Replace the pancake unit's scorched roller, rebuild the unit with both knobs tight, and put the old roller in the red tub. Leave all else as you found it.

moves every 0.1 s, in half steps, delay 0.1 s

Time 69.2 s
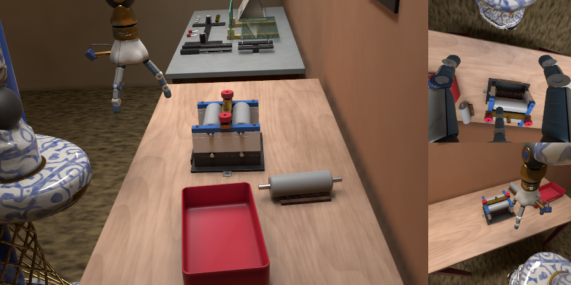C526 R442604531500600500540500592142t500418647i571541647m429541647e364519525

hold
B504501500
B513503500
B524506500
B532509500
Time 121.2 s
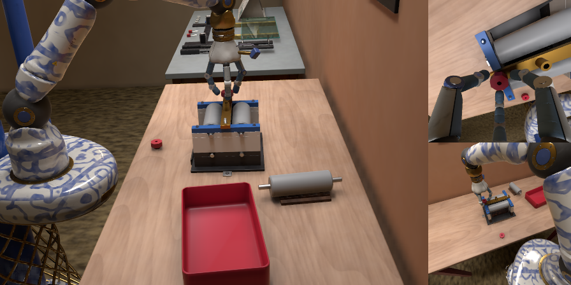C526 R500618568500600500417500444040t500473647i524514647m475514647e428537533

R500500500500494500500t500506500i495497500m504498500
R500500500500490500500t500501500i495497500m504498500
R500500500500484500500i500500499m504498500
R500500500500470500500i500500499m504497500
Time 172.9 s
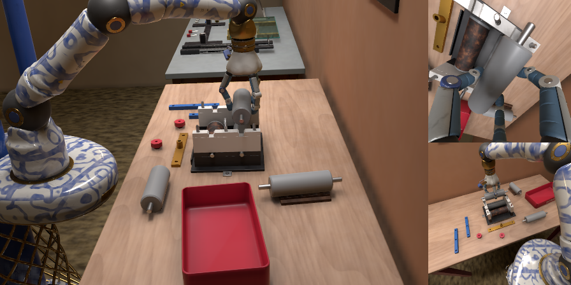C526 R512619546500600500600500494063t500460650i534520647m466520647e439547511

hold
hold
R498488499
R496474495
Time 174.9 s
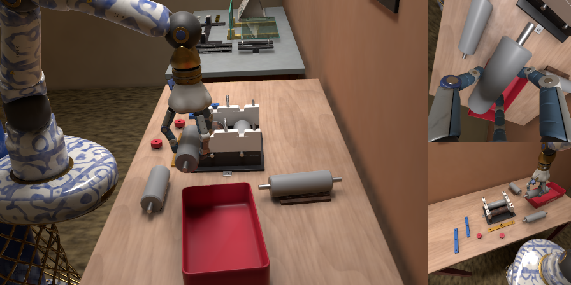C526 R477618478501600500600499494063t500460650i534520647m466520647e401529489

R452532409499500502500
R454536410
R456540411
R457542412
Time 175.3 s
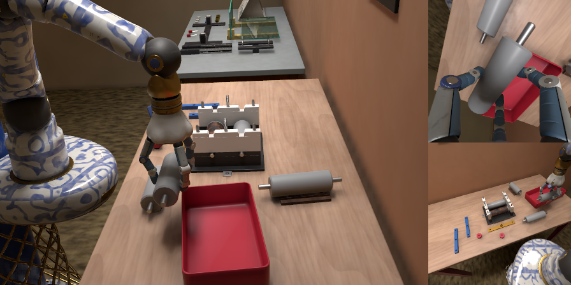C526 R467626459500600500600500494063t500460650i534520647m466520647e396531482

R457546417
R459552420
R464560431e490528453
R472564444
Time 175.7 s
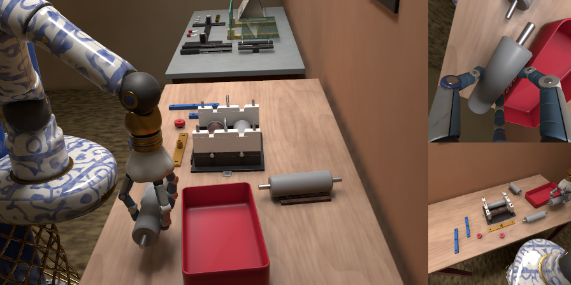C526 R459637442500600500600500494063t500460650i534520647m466520647e394536473

R483558465
R493546486
R497532498
R500520500
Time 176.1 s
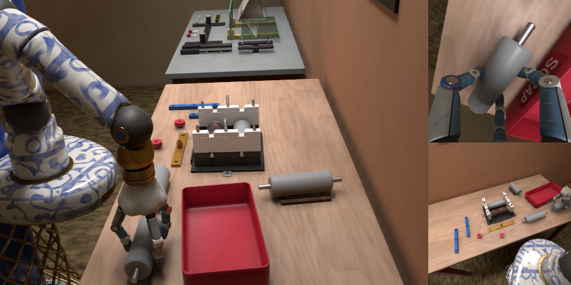C526 R457648438500600500600500494063t500460650i534520647m466520647e395540468

R500510500
hold
hold
R500502500t500510499i499499500m501499500
R500500500t500499500i500500501m500500501
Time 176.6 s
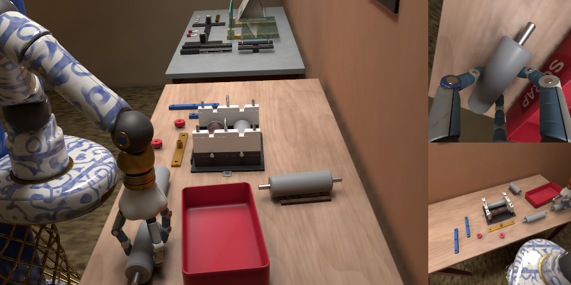C526 R457649438500600500600500494063t500460650i534521647m466520647e395541467

Ri501500500m499500500
Rt500498500i501499500
Rt500498499i502500499m498500499
R500498500t500498500i503501500m497501500
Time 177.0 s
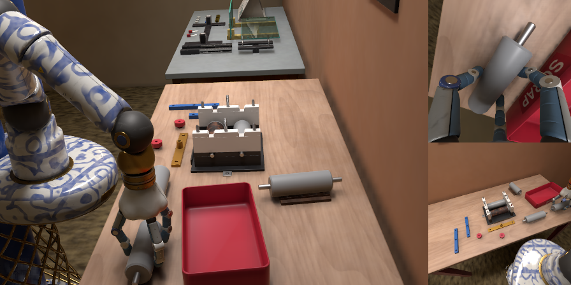C526 R457648438500600499600500494068t500458650i536522648m465521648e395541467

R500488500t500492498i508503499m492503499
R500474500i509504499m491504499
R500452500t500496498i505502499m495502499
R501438503500498500500t500501499i501500500m500500499
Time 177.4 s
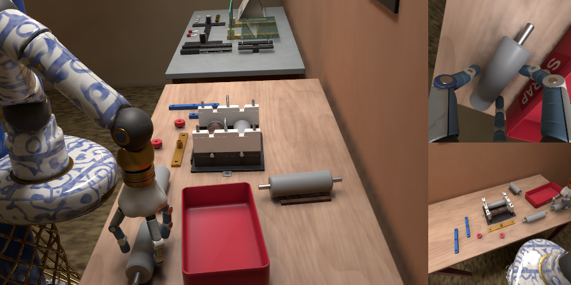C526 R457645437500600499600500494083t500450648i543525647m457525647e394539470

R505436518500494500500i498499500m503499500
R511444534500488500500i497498500
R521450562499478502500e496476536
R529454586499470502500e499474542
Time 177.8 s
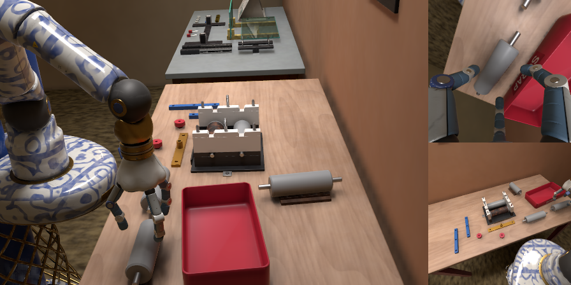C526 R458634441501600499600499499080t500452647i542524647m459524646e393534475

R534460601499466502500e504474545
R534466604499466502500t500501500e506478542
R533472606499464502500e508484539
R535474607500464500500e510488535
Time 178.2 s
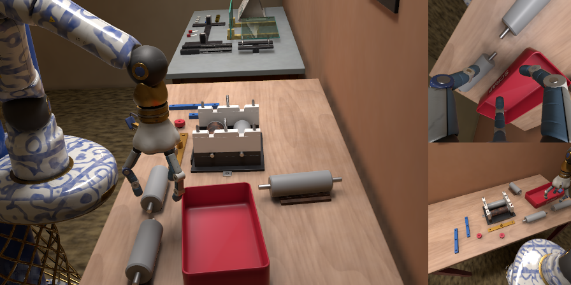C526 R465624463500600497597501525079t500452647i541524646m459524647e394528486

R535474607500464500500e515490529
R535476607499464502500
R535480607499464502500
R537480608501464503500
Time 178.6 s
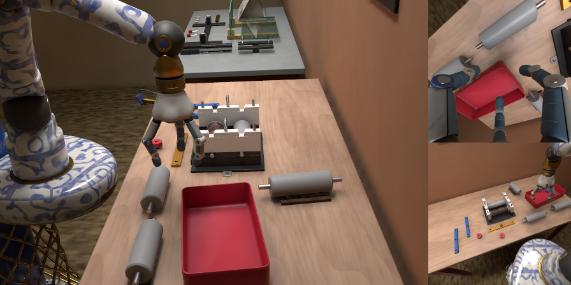C526 R473619486500600495587502549078t500453647i541524647m459524647e397527492

R536480610501462503500
R535482607499464502500
R537482608500464500500
R535482607500464500500e552520505
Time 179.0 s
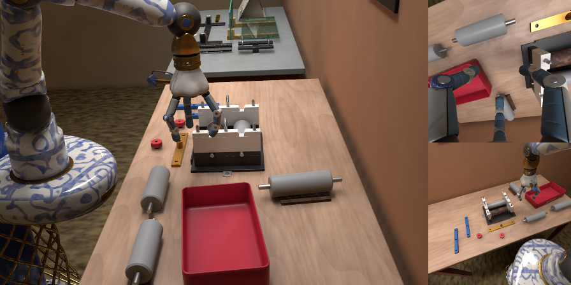C526 R480615508499600494571504571078t500453647i541524647m459524647e406528495

R535484607499464502500e558524507
R535484607499464502500
R537484608501462503500
R535486607501462503500
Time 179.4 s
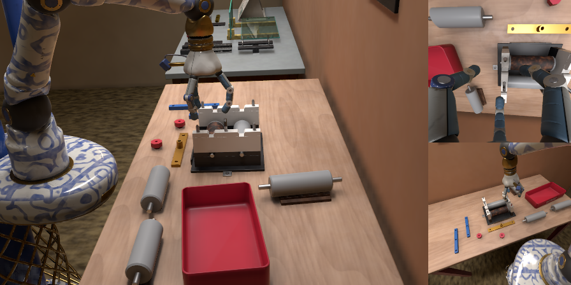C526 R487612531500600493549506587078t500453647i541524647m459524647e419534499

R535492607499464502500
R535498607499464502500
R534510604499466502500
R532522597499468502500
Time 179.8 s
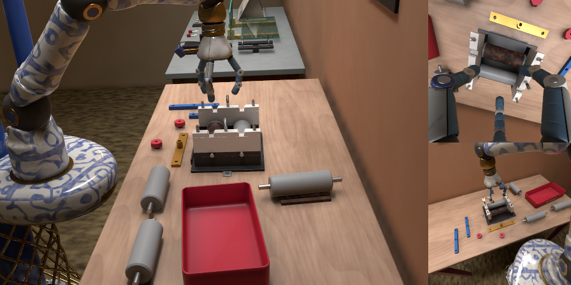C526 R495610553499600492524508597078t500453647i541524646m459524647e434542509

R525538579500474500500e551546546
R517546554500480500500e539538528
R510544528
R504534512501496498500
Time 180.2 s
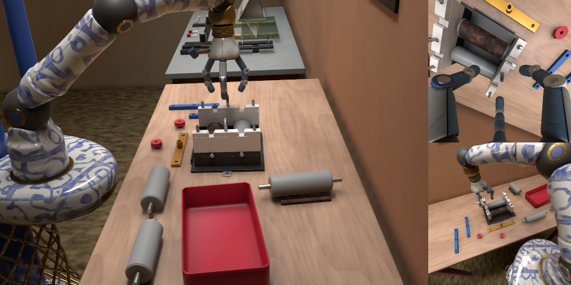C526 R500618568499600491507509599078t500453647i541524647m459524647e443550517

R501522503
R500510500
hold
hold
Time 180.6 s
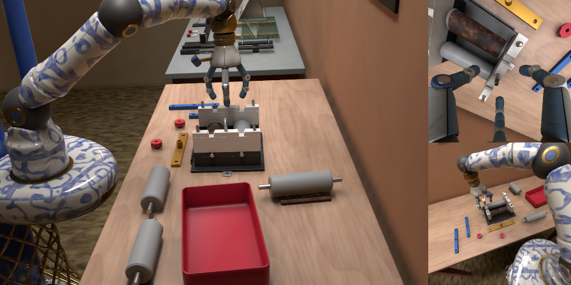C526 R500622569500600491506509599078t500453647i541524646m459524647e443551517

hold
hold
R501510498t500503500i498499500m502498500
R502522497t500509500i493496500m507496500
R501540498t500512500i490494500m510494500
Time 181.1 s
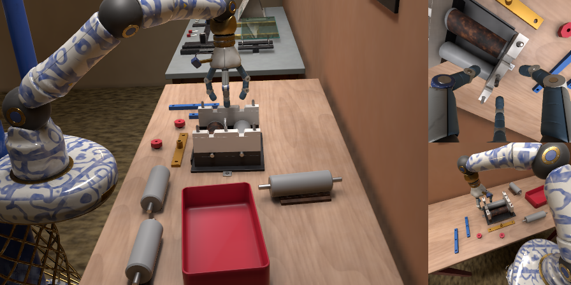C526 R500625569500600491506509599072t500456647i539522647m461522647e444551517

R500550500t500504499i495497499m505497499
R500544500t500513496i484491495m516490495
R501530498t500503500i497498500m503498500
R500514500t500507499i492496499m508496499
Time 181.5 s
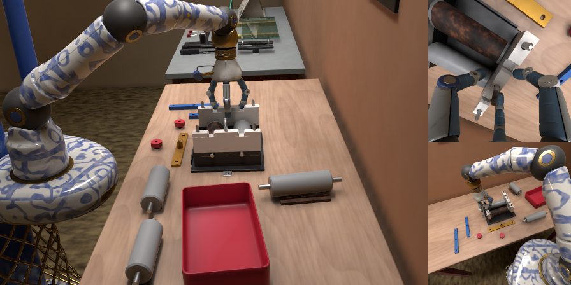C526 R500634569500600491506509599044t500469645i526515644m474515644e446554516

Rt500497501i504502502m496503502
Rt500497501
hold
Rt500509500i492496501m508495501
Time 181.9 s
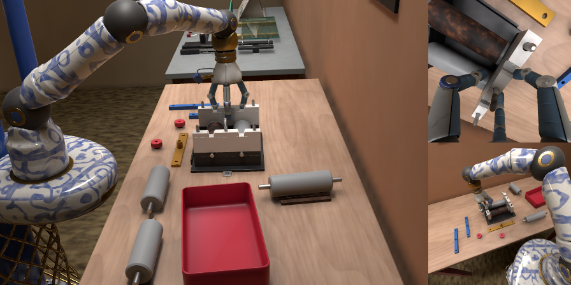C526 R500634569500600491506509599051t500466647i529517646m471517646e446554516

Rt500511502i492496501m508495501
Rt500514500i491495500m509495500
Rt500516498i494497500m505497500
Rt500518495m506497499
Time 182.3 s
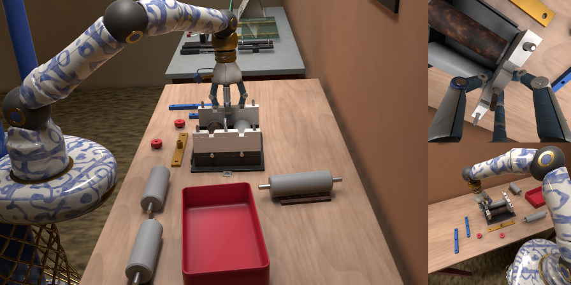C526 R500634569500600492506509599030t500480647i521513647m479513647e446554516

Rt500519494i494496499m508495498
Rt500519493i492493498m510491497
Rt500519492i490489496m511488495
Ri489486493m511485493
Rt500519491i489484493m510483493
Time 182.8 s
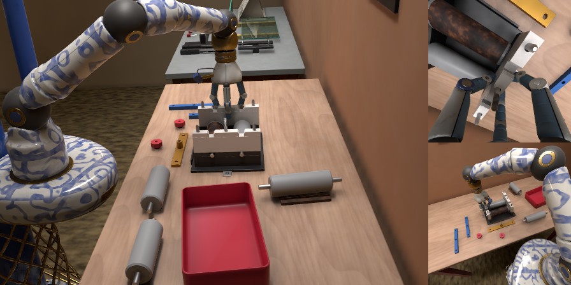C526 R500634568500600491506509599026t500484648i520514648m481514648e446554516

Ri490483493m509482493
hold
hold
R500490500
R500476500
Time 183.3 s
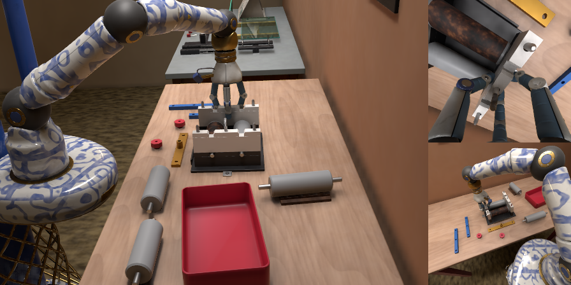C526 R500634569500600491506509599026t500483649i519512648m480512648e446554516

R500456500
R500440500
R500432500e491488503
R500432500
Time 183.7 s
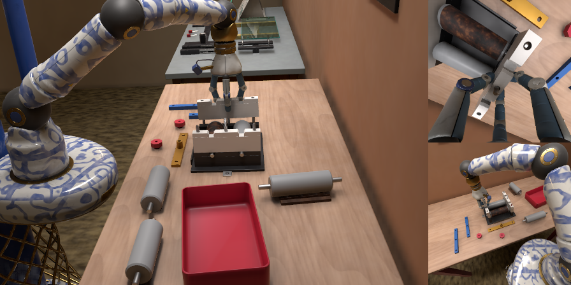C526 R500624569500600492506508599023t500482649i517511647m483511647e443551517

R500434500
R500438500
R501450498
R500466500
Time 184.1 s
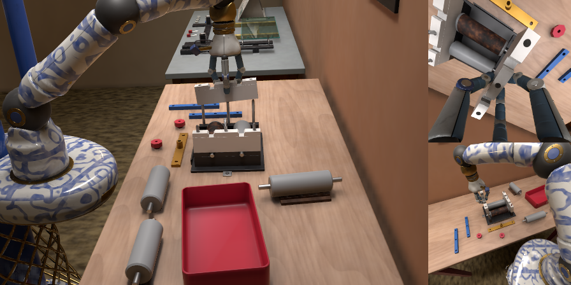C526 R500611569500600492506508599021t500481650i515511646m485510646e441548518

R500480500
R500490500
hold
R500498500
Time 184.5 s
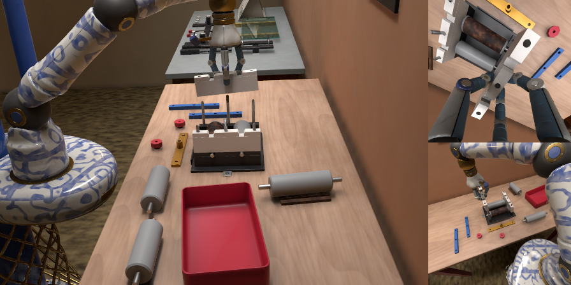C526 R501608569500600492506508599021t500481650i515511646m485510646e441548519

hold
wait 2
R499490504
R501484513501500503500
R506488535
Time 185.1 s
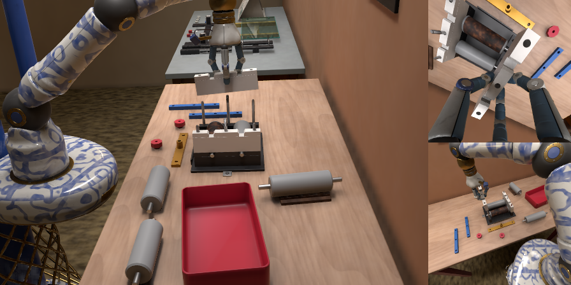C526 R501606570499600492506508599021t500481650i515511646m485510646e441548520

R510500554501500506500
R513518568501500506500
R512536570501498506500
R511560560501498506500
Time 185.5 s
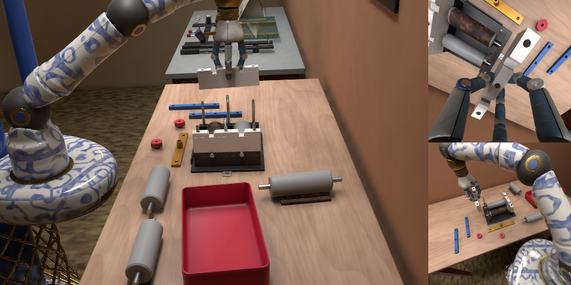C526 R503610583495600492505508600021t500481650i515511646m485510646e446556533

R509580544
R506592528502500501500e523540508
R502594518502500501500e522538495
R501590510
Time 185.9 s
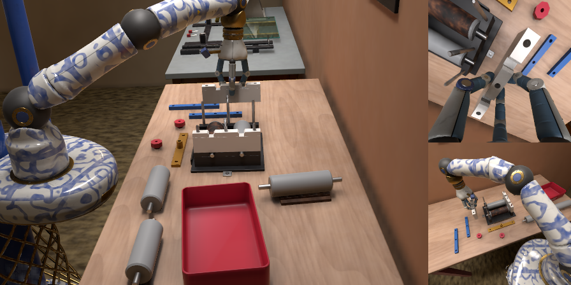C526 R504628590493599493505507600021t500481650i515511646m485510646e451566537

R501582506
R500564500
R500546500
R500530500
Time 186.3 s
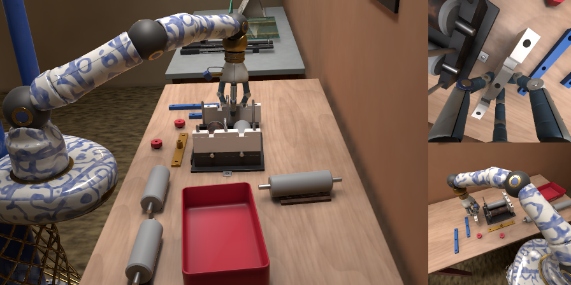C526 R504643591493599493505507600021t500481650i515511646m485510646e454570536

R500518500
R501508498
hold
hold
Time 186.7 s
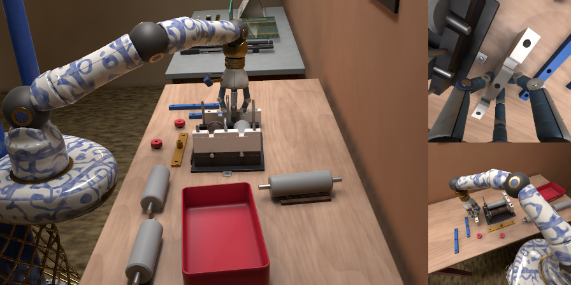C526 R505646591493600493505507600020t500481650i515510646m485510646e454571536

hold
Rt500511495i502500500m498500500
Rt500501500i499500500m501500500
R499500502t500499500i501500500m499500500
Rt500498500i502499500m498499500
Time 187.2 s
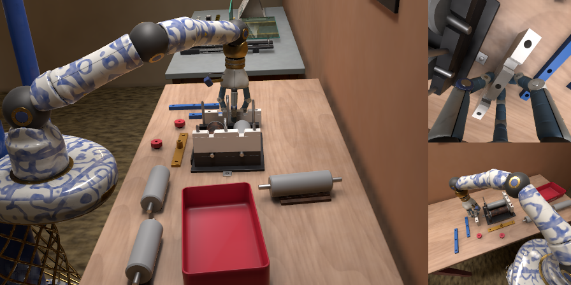C526 R505646591493600493505507600023t500480650i515512646m485512646e454571536

Rt500498500i503500500
R498498499t500498499i503501500m497501500
R498488499t500491498i510503500m491504500
R500472500t500488497i513505500m485506500
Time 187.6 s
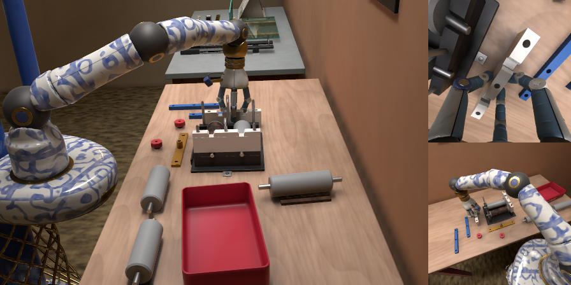C526 R504645591493599493505507600031t500475649i519513646m481513646e454571536

R500444500t500488498i514506500m486506500
R499420497t500494499i508504500m492503500
R498400492i502501500m498501500
R498392484m501499500
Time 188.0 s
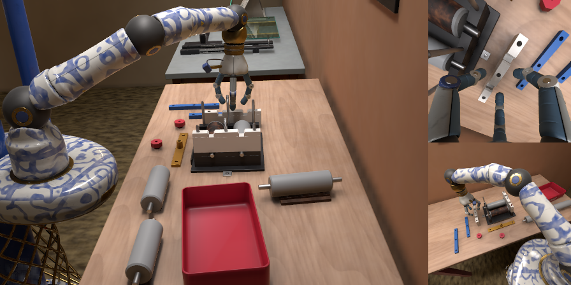C526 R504630590493600493505507600055t500465647i531518646m469518646e451565537

R495394468t500501499e483464486
R494408448498500499500e480460465
R492436421t500501500e477454437
R489464404499500497500e473450418
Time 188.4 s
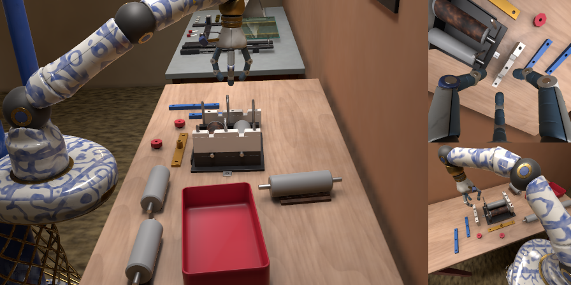C526 R503611580494600493505507600053t500466646i530518646m470517646e447556530

R488486391499500497500e468452407
R487496389497502498500e465458412
R487502386497502498500e461462417
R487504389499500497500e457468424
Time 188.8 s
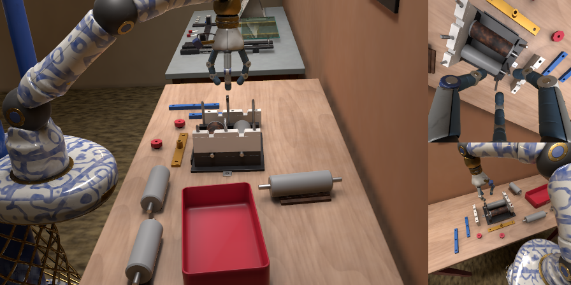C526 R501609557497600492506508599053t500466647i530518646m470517646e439546511

R487506389499500497500e455474430
R488510394
R489516407498500499500
R491524422498500499500
